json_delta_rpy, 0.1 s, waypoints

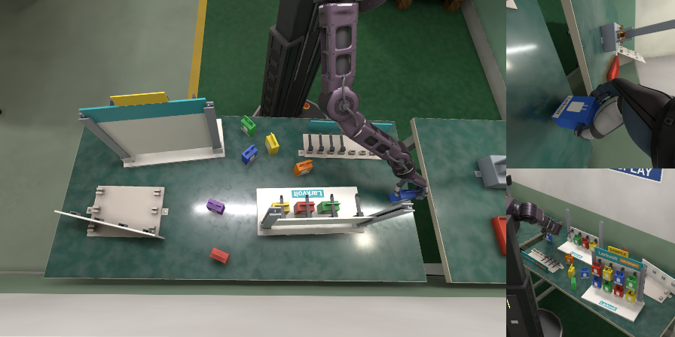R 597 -109 72, 49 -31 -82, 53 85 0, 49, tips 13 8 105, 18 70 105, 3 70 106, -11 65 102, -23 66 92. Base. Camera 434 -696 920, -25 24 -94, 60 80 4

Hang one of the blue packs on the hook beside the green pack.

{"arm": {"position": {"x": -41.7, "y": -48.9, "z": 25.4}, "rotation": {"roll": 0.0, "pitch": 0.0, "yaw": -0.5}, "grip": 0.43, "thumb": {"thumb_x": -1.1, "thumb_y": 8.1, "thumb_z": -1.0}, "index": {"index_x": -0.2, "index_y": -4.4, "index_z": -0.1}, "middle": {"middle_x": 0.0, "middle_y": -3.0, "middle_z": -1.0}, "ring": {"ring_x": 0.9, "ring_y": 0.8, "ring_z": 0.0}, "little": {"little_x": 0.1, "little_y": 0.3, "little_z": 0.0}}, "base": {"forward": 0.0, "left": -1.0, "turn_left": 0.0}}
